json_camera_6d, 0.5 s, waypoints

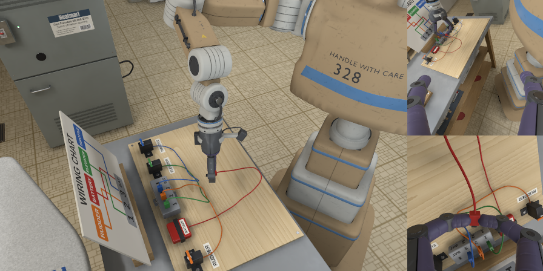R 24 106 848, 5 85 53, -6 53 -85, 8, tips 0 -14 129, 0 12 130. L 484 20 642, -70 13 70, 62 -37 69, 126, tips 0 75 146, 0 -74 147. Base. Camera 779, -2 -69 -72
{"right": {"position": [0.024, 0.106, 0.848], "rotation": [0.997, -0.014, -0.077, -0.058, 0.532, -0.845], "gripper": 0.008, "thumb": [0.000, -0.014, 0.129], "index": [0.000, 0.012, 0.130]}, "left": {"position": [0.484, 0.020, 0.642], "rotation": [-0.346, -0.922, -0.176, 0.625, -0.366, 0.690], "gripper": 0.126, "thumb": [0.000, 0.075, 0.146], "index": [0.000, -0.074, 0.147]}, "base": [0.000, 0.000, 0.000]}

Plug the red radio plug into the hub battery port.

{"right": {"position": [-0.028, 0.078, 0.842], "rotation": [0.903, -0.088, -0.420, -0.345, 0.431, -0.834], "gripper": 0.000, "thumb": [0.000, -0.006, 0.126], "index": [0.000, 0.001, 0.124]}, "left": {"position": [0.484, 0.020, 0.642], "rotation": [-0.347, -0.921, -0.176, 0.625, -0.367, 0.689], "gripper": 0.126, "thumb": [0.000, 0.075, 0.146], "index": [0.000, -0.074, 0.147]}, "base": [0.000, 0.000, 0.001]}
